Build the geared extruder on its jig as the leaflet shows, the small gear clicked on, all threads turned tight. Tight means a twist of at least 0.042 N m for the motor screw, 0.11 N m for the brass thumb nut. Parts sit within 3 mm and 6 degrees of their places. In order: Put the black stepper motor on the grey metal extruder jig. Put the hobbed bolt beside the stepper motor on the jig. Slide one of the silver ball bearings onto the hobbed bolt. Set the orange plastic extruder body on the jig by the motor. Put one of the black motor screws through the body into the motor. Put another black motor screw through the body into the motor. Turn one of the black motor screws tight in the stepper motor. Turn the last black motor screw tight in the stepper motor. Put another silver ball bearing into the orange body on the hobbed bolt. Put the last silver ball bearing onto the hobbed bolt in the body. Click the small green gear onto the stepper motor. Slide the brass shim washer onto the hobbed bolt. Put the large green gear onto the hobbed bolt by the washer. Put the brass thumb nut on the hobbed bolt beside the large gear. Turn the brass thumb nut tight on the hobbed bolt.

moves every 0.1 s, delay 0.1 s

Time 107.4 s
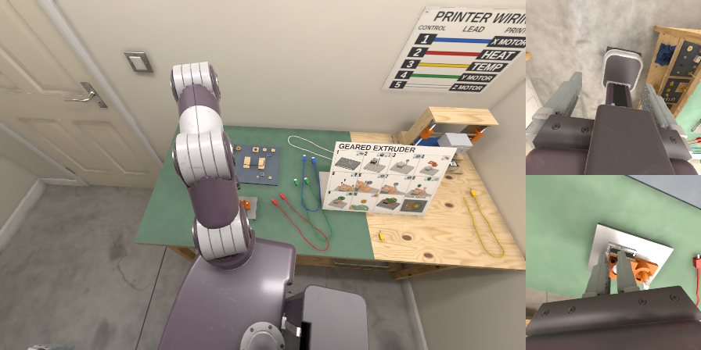C558 R466697342500600500591500542013e466569344 L386660215501600500518500598094e423545202 E421558

R501485499500497501500
R501487498500485500500
R501493499501470500500
R500497499500457500500e501498500
R500499499500449500500
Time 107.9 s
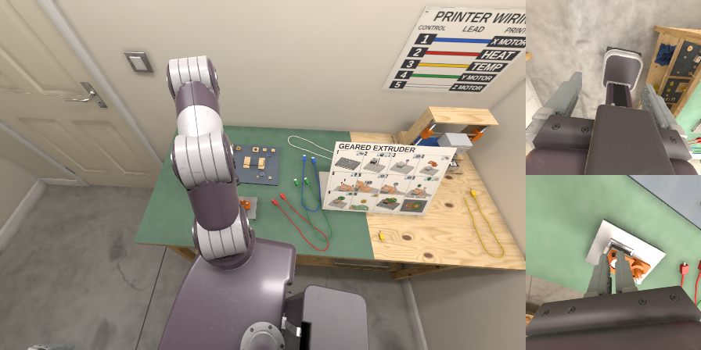C558 R465692342499600501572500569013e467565341 L386660215500600500518500598094e423545202 E421558

R501499500500445500500
R501499499501445500500
R501499499501445500500e499500501 Le501500500
R501499499500446500500
R500499498500445500500
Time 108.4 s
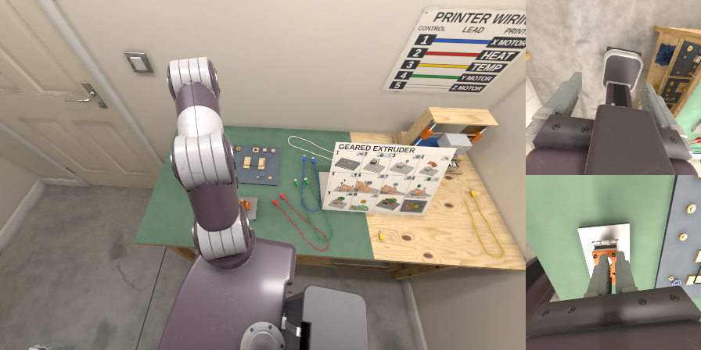C558 R465693342499600500476499597013e467565341 L386660215500600500518500598094e423546202 E421558

R500499499501445500500
R501499499501445500500e500500500 Le501500500
R501499499500445500500
R500499499500445499500
R500499500501445499500
